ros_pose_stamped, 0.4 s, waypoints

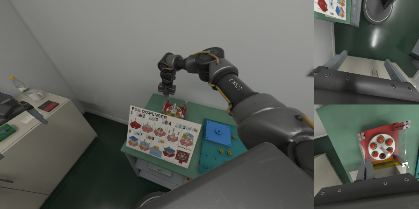R 651 -315 201, 0 0 -100, -67 -74 0, 2. L 430 280 461, 0 0 -100, -71 71 0, 110. Base. Camera 124 -30 776, 63 -26 -73, -38 -93 0
right_pose: {position: {x: 0.6508, y: -0.3150, z: 0.2008}, orientation: {x: 0.933, y: -0.361, z: -0.001, w: 0.000}}
right_gripper: {position: 0.0021}
left_pose: {position: {x: 0.4298, y: 0.2801, z: 0.4608}, orientation: {x: 0.383, y: -0.924, z: -0.001, w: 0.001}}
left_gripper: {position: 0.1100}
base: {forward: 0.0000, left: 0.0000, turn_left: 0.000}

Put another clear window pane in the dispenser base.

right_pose: {position: {x: 0.6510, y: -0.3152, z: 0.1946}, orientation: {x: 0.933, y: -0.361, z: 0.000, w: 0.000}}
right_gripper: {position: 0.0002}
left_pose: {position: {x: 0.4300, y: 0.2801, z: 0.4607}, orientation: {x: 0.383, y: -0.924, z: -0.001, w: 0.001}}
